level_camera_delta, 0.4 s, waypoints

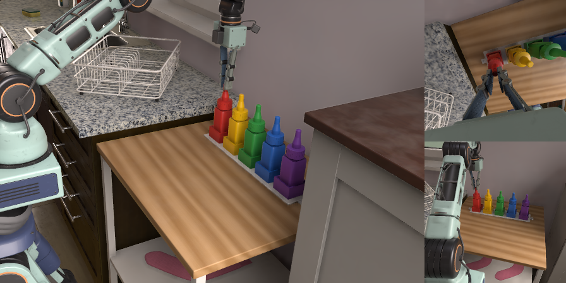R 68 499 1379, 0 100 0, 51 0 -86, 14. Base. Camera 700, 2 46 89, 100 -5 0

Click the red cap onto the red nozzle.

R500517500500499500486 B499500500
